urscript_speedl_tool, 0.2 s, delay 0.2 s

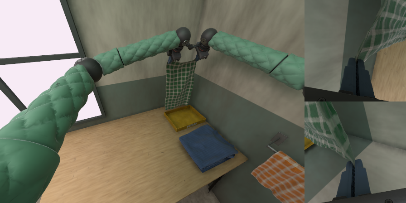R 337 222 856, 7 75 66, -20 -64 74, 2. L 122 221 796, -17 77 61, 21 63 -75, 2. Base. Head 8 35. Camera 821, 0 58 81, 100 0 0

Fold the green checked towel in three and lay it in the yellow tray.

speedl(in_tool([-0.057, 0.006, 0.147, 0.08, 0.10, -0.14]), a=5) # right
rq_move(255) # right
speedl(in_tool([0.088, 0.017, 0.108, -0.05, -0.12, -0.10]), a=5) # left
rq_move(255) # left
set_base([0.000, 0.000, 0.00])
set_head([0.00, 0.00])
